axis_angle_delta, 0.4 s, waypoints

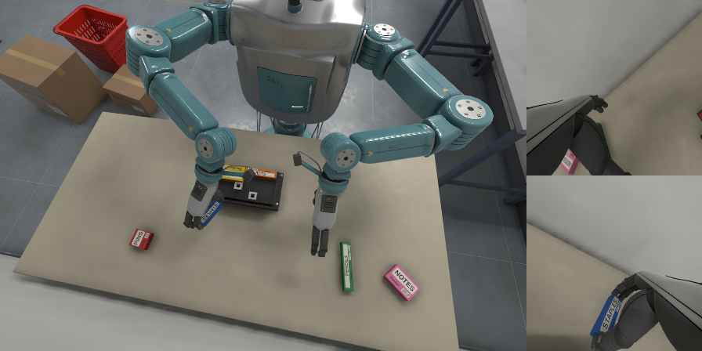R 639 -80 105, 0 0 -100, 94 -34 0, 72, tips 15 3 124, 21 91 126, 4 91 126. L 581 200 98, 0 0 -100, -98 -19 0, 96, tips 15 33 110, 21 -127 110, 4 -127 112. Base. Camera 768 136 745, -39 -16 -91, -30 95 -4

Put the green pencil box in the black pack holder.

right position: -5.8 -1.2 -0.1; rotation: 0.00 0.03 -1.00 22.4; gripper: 5.7; thumb: 0.0 0.9 0.0; index: -0.1 -0.4 0.1; middle: 0.0 -0.5 0.0
left position: 6.1 9.7 -2.9; rotation: 0.03 -0.40 0.92 1.6; thumb: 0.0 0.0 0.0; index: 0.0 0.1 0.0; middle: 0.0 0.0 0.0
base: 0.0 0.0 0.0
